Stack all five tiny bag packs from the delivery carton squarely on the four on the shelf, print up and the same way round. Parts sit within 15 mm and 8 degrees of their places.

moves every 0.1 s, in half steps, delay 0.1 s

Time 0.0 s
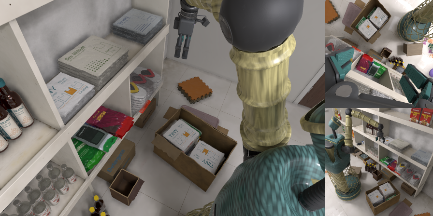C550 R532633444500600500481500402112e540538330

hold
Re514494503
Re533482509
Re546476514
Re546478514
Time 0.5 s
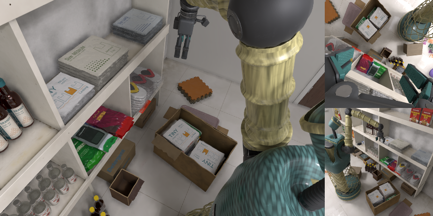C550 R531633444500600500481500402112e543537331

hold
hold
hold
B500500497
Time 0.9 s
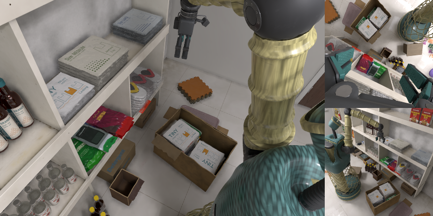C550 R531633444500600500481500402112e549534332

B500500487
B500500472
R504500500 B500500457
B500500444
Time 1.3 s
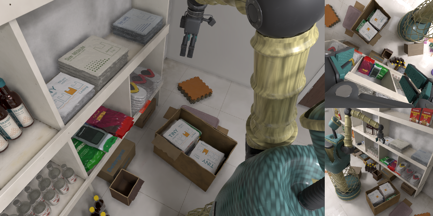C550 R541633448500600500475500403112e551534335

R504498501 B500500436
R502498501 B500500433
B500500434
R501500498 B500500440
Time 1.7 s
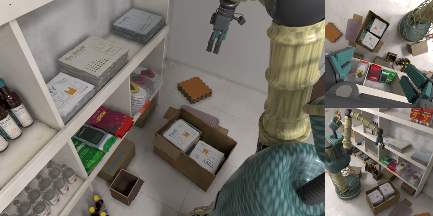C550 R574633458500600500457500410112e561534344

B500500450
B500500464
R494498498 B500500480
hold
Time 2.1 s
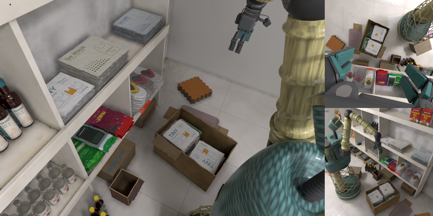C550 R598633460499600500445500416112e571534350

R494500498
hold
R500500500
hold
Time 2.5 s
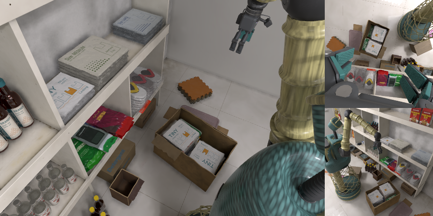C550 R598633460500600500445500417112e571534350

hold
hold
R500490500e500490500
R500474500e500474500
R501458498e501462498
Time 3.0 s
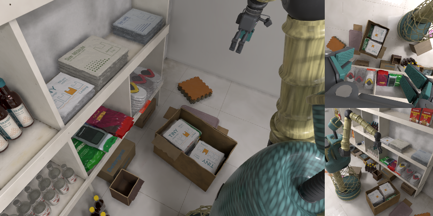C550 R598632460500600500445500416112e571533350

R499450497e501458496
R499450497e501458496
R500456500e501458498
R500460500e500460500
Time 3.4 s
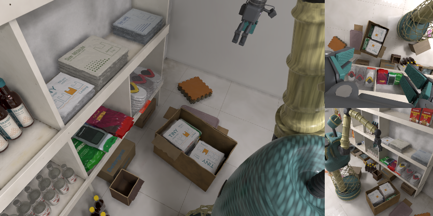C550 R598622460500600500445500416112e572525349

R500462500e500460500
R501468498e499460504
R501482498e498472506
hold
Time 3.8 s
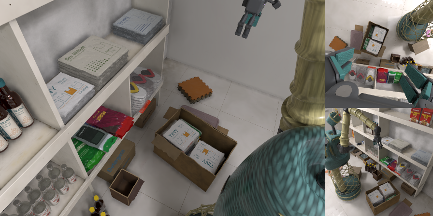C550 R598614460500600500445500416112e572516350

hold
hold
hold
hold
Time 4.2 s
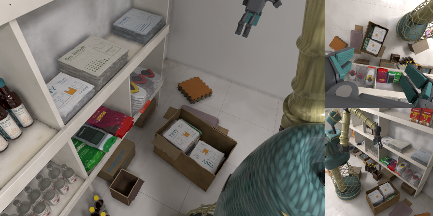C550 R598613460500600500445500416112e571514350

R497502501
R492508505501496498500
R480516512503490497500
R469524518506486496500
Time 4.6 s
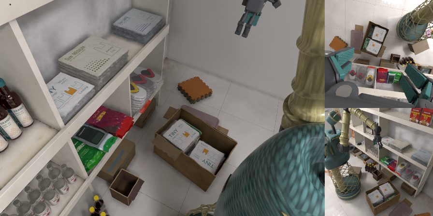C550 R597614461500600500446500416112e571515351

R459532523506482496500
R448542529507476494500e495504519
R436552533509470493500e496504522
R423558533511466494500
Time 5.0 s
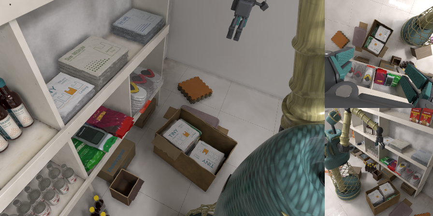C550 R588621466504600505458506409112e569516354

R409564529513462494500
R396572526514458497500
R383578521516454498500
R372580515517452500500
